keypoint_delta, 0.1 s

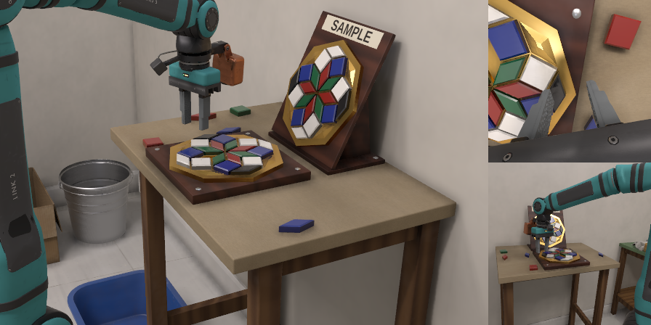R -98 510 1396, 0 100 0, -74 0 68, 43. Camera 579, 1 40 92, 100 -1 0

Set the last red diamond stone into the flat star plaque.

R501500580500501500503501504
